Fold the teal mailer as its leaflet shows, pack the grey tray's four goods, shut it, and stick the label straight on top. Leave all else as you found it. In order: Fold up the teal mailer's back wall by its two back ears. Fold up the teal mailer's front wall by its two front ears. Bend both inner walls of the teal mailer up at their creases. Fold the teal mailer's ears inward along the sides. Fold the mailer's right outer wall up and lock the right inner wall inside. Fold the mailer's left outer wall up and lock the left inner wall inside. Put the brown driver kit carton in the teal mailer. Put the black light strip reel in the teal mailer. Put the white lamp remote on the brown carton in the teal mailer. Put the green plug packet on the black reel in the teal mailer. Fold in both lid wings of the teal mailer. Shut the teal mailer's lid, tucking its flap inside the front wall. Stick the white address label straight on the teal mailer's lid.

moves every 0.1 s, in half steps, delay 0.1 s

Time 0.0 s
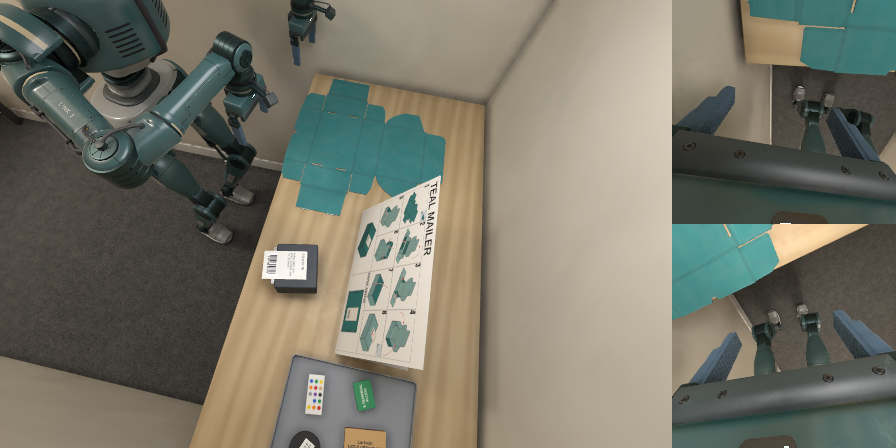C566 R452670392501600500463501407110e407624331 L479689486499600499463499407110e443584444

hold
Le502490511
Le505474527
Le506466540
Le507470538
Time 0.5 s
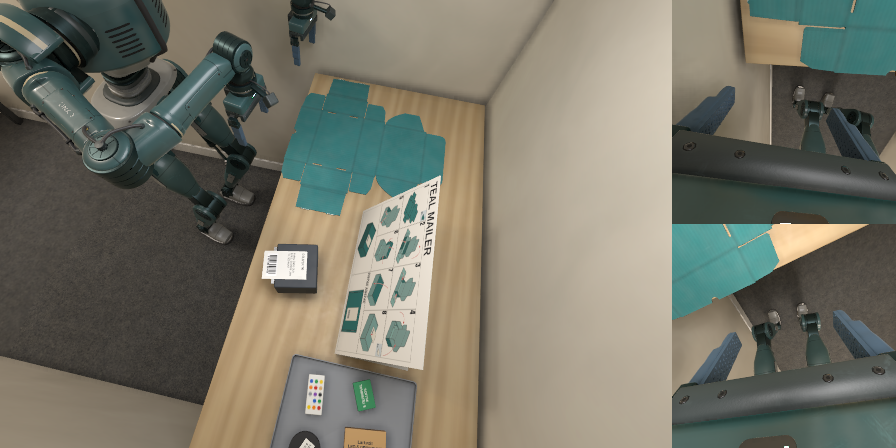C566 R452670392501600500463501407110e407624331 L479689486499600500463499407110e443579449

hold
hold
hold
hold
B501497501
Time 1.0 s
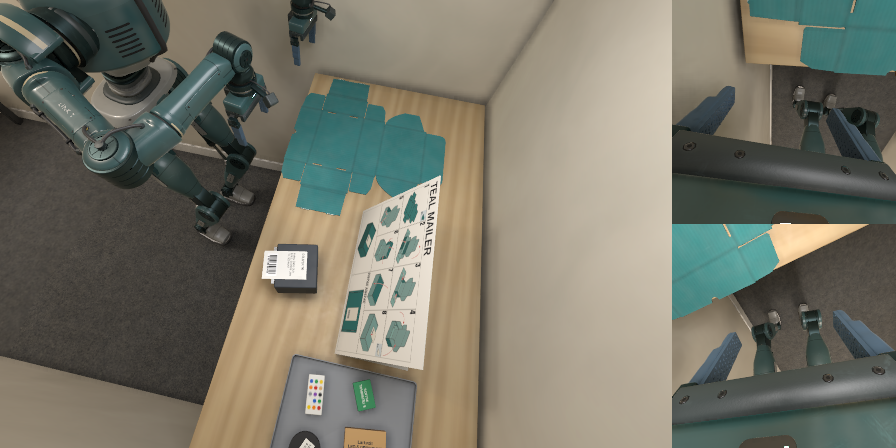C566 R452670392501600500463501407110e407624331 L479689486499600499463499407110e444578451

B502493503
B503488504
B503484506
B504480507
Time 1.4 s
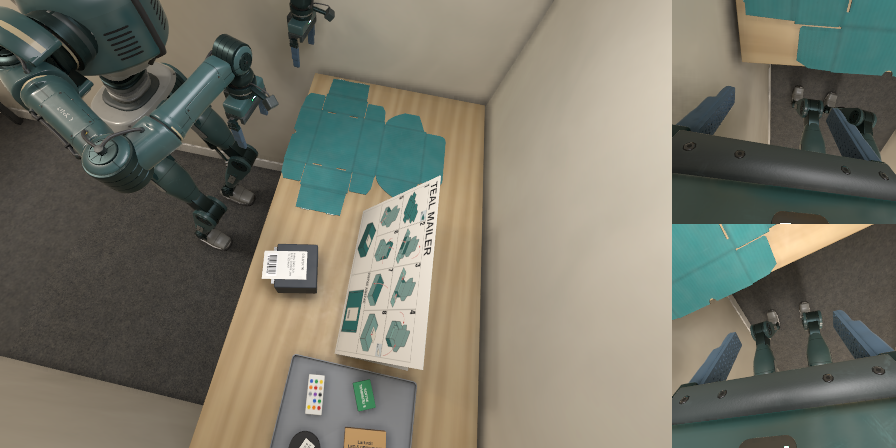C566 R452670389501600500464500407110e408624329 L478689484499600499464499407110e443578449

B506476509
B507473510
B507470511
B508468512
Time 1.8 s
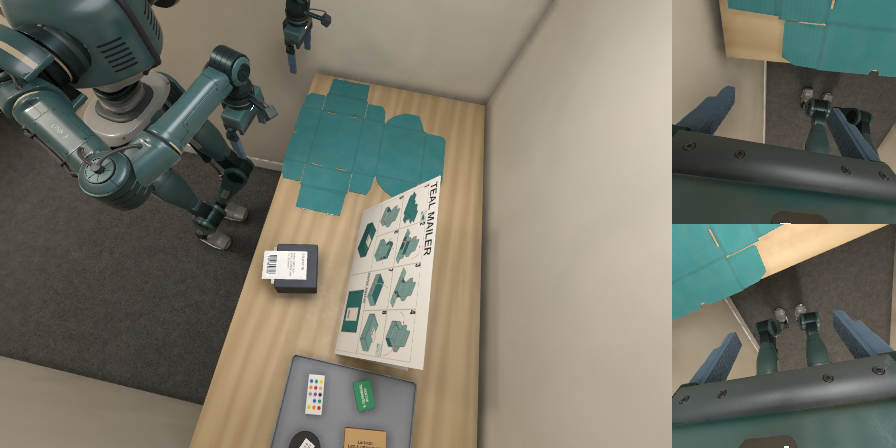C566 R452670381501600500467500406110e409624320 L476689476499600499466499406110e442578441

B509465513
B509463513
B509462514
B509462514
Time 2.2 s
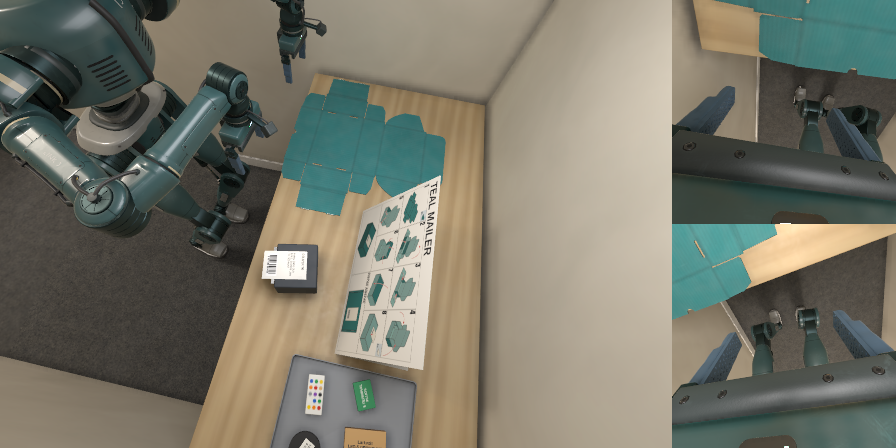C566 R452670367501600500471501404110e412624303 L472689463499600499471499404110e439578426

B509462514
B509463514
B509464514
B509465513
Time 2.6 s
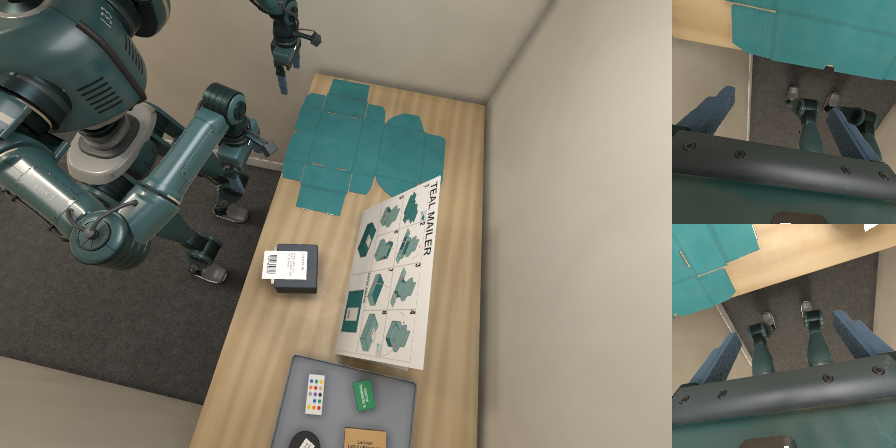C566 R453670354501600500475501403110e416624289 L468689452499600499475499403110e438578413

B508467512
B508469511
B507472510
B506475509
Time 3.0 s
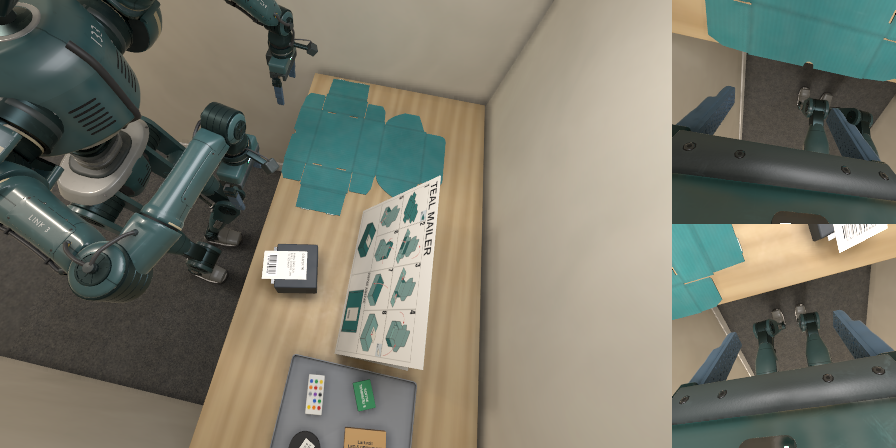C566 R454670345501600500478501402110e419624280 L467689443499600499478499403110e437578404

B505479508
B504483506
B503487505
B502492503
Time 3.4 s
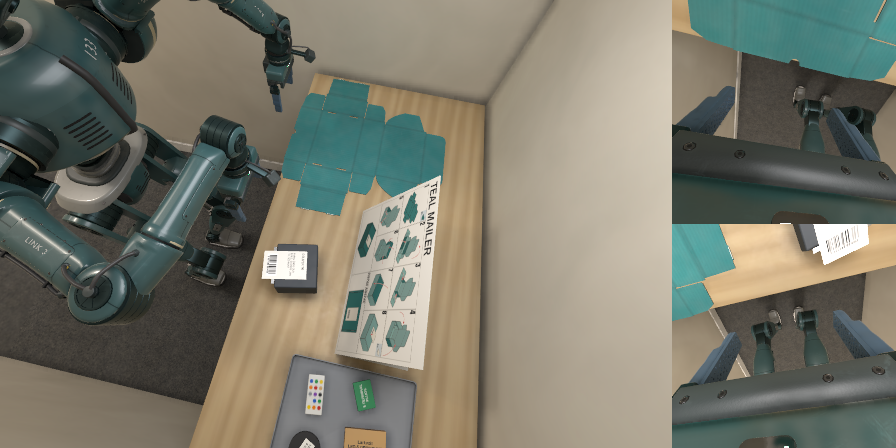C566 R455670338501600500480501402110e421624272 L465689436499600499480499402110e437578396

B501496502
hold
hold
hold
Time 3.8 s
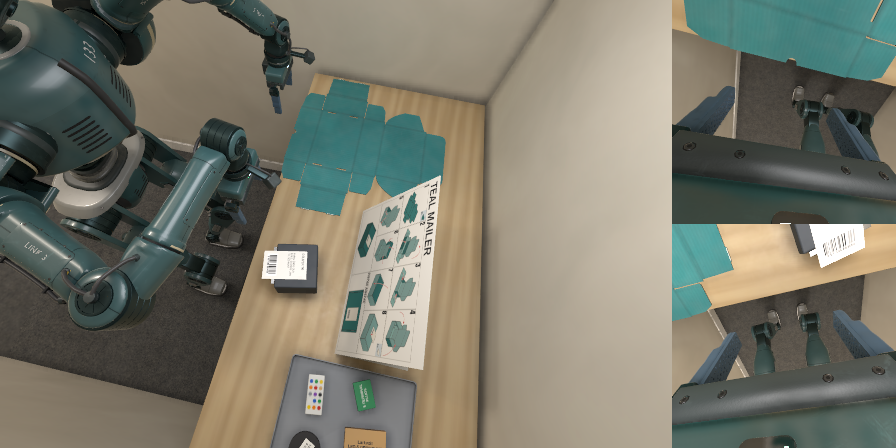C566 R455670337501600500480501402110e422624270 L465689435499600499480499402110e436578395

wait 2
L498500502
L496502501498498500500
L495502503498494502500e504508499
L493504505496492501500e505512493
L491504506496492501500e507514495
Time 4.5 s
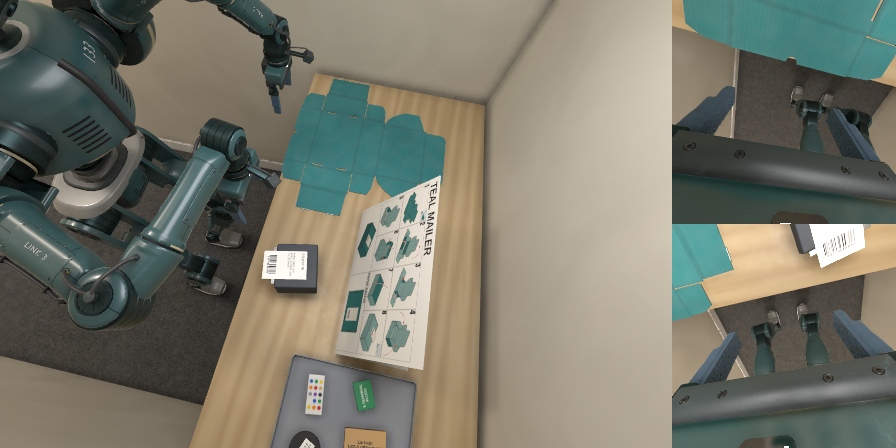C566 R455670337501600500481501402110e422624270 L464689436499600498482498402110e437578395

L490504508496490499500e507512497
L490506508494490499500e509514496
L490506508492488498500e511518496
L492504509492486498500e511520496
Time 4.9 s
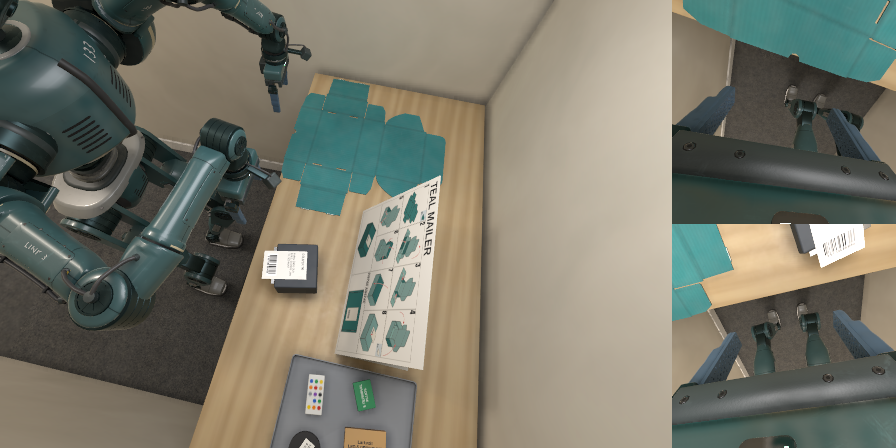C566 R455670337501600500481501402110e422624270 L462690437499600495489495401110e438581394

L494502511493486496500e511522494
L495500513493486493500e511524494
L499500516492484490500e513530494
L502498519492484488500e513530494
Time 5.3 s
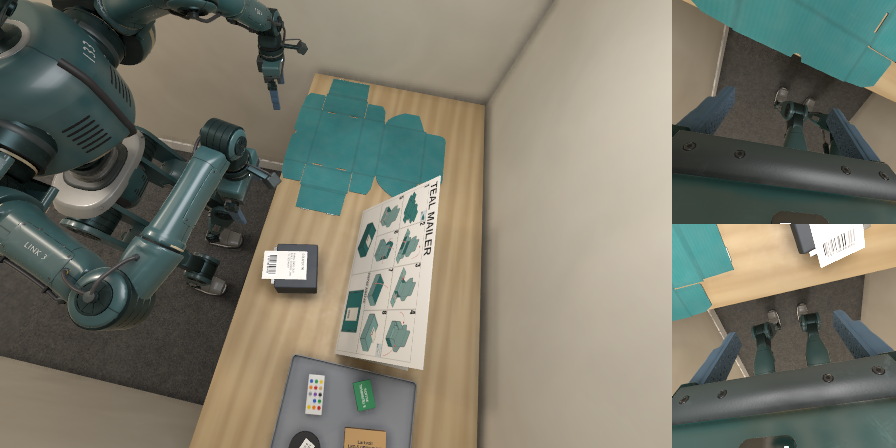C566 R455670337501600500481501402110e422624270 L461691440503599489499489401110e441585393

L508494522493484484500e513532494
L515490525496486481500e512534490
L521484529497488475500e513538494
L526478534500490471500e513540494
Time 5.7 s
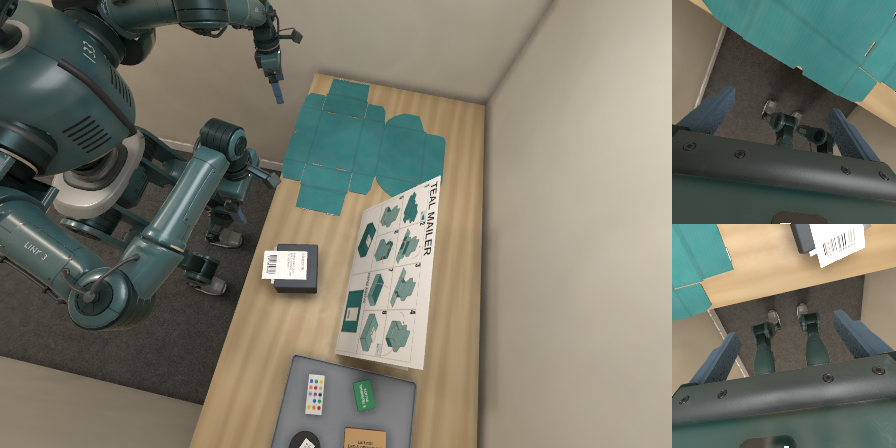C566 R455670337501600500481501402110e422624270 L463689444516598485509484402110e444592391

L533470541504492468500e513548494
L537462548511498465500e512554492
L541452553518504463500e511558494
L542446553521510465500e511560494
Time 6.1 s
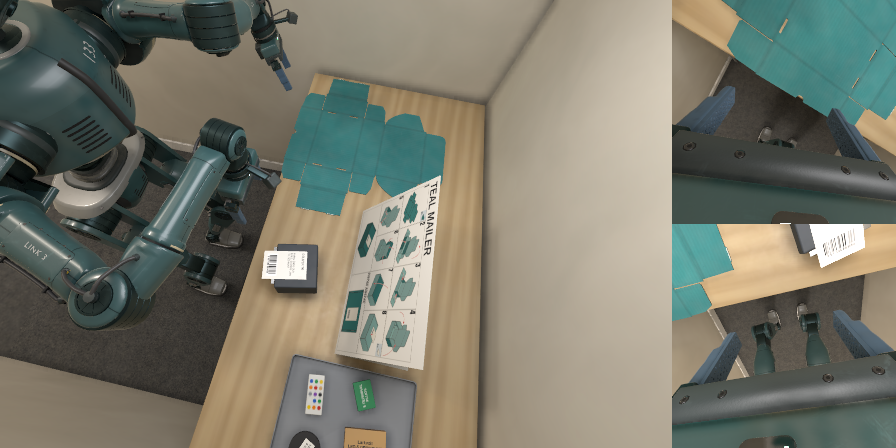C566 R455670337501600500481501402110e422624270 L471682455542590491509486401110e447605390

L541446553528516471500e510566500
L541452551533522480500e510572502
L540458545536528491500e507572504
L539468540540530502500e503580507
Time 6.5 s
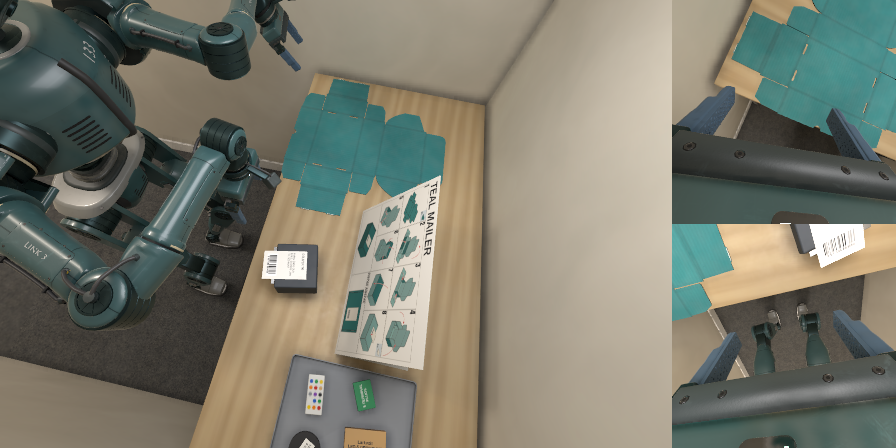C566 R455670337501600500480501402110e422624270 L478672464557582501497503400110e449616389

L536478534542530512500e498584508
L537486528545532521500e494582509
L538496522548536528500e490584510
L538504514549536532500e485586513
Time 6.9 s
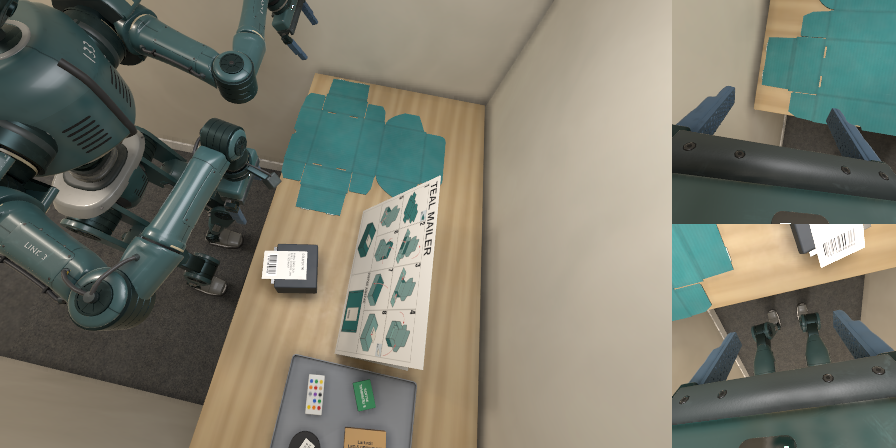C566 R455670337501600500481501402110e422624270 L486666472552585513472531409110e449633391

L538510503550538536500e479588514
L538518491551540539500e473586515
L536528481551542543500e464586515
L533534478554546545500e459586520
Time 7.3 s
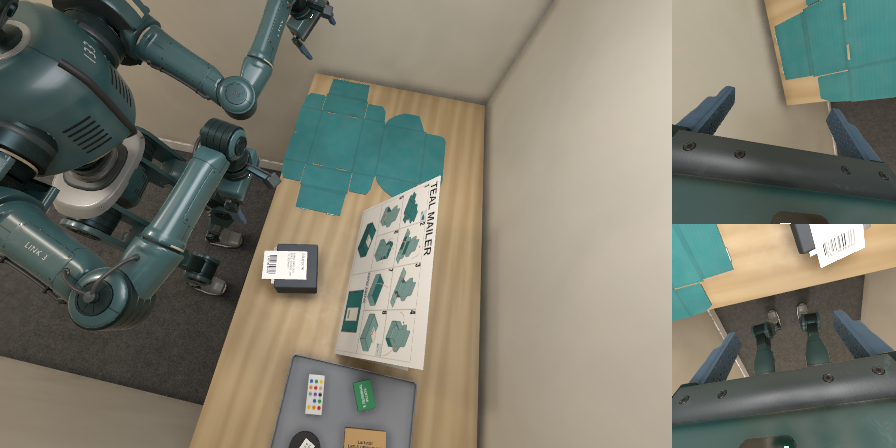C566 R455670337501600500480501402110e422624270 L496669472532588536434548442110e442656395

L527536479558552548500e454584526
L522534480561560551500e449584531
L519522485565568554500e446580538
L521504488569576554500e444574544
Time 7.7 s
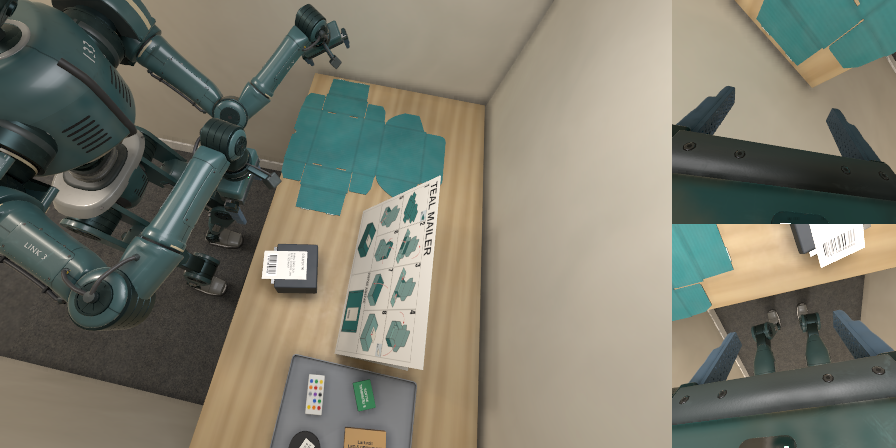C566 R455670337501600500481501402110e422624270 L501675469521578559407535487110e435670400

L527484485571580553500e448562547
L537462477572580549500e456548548
L550440463575578543500e468536551
L567420442582576537500e479524553
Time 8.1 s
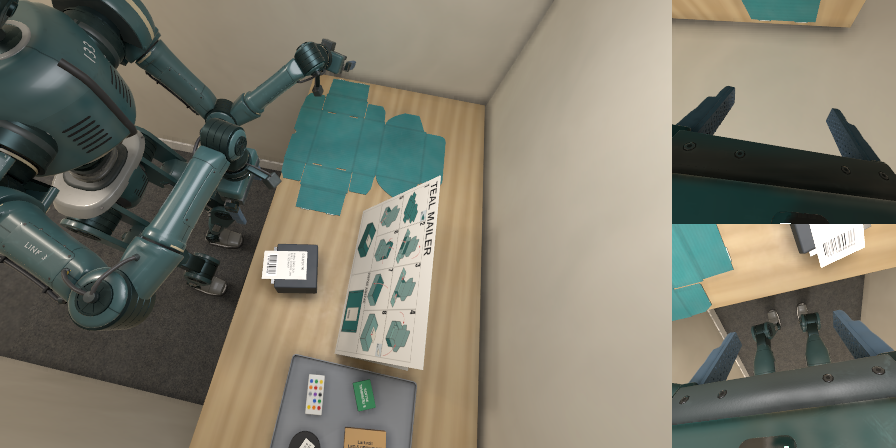C566 R455670337501600500481501402110e422624270 L507673465536552578414487549110e424683409

L581398412594578531500
L592376375606580523500
L591362339616580513500
L579366308620574501500
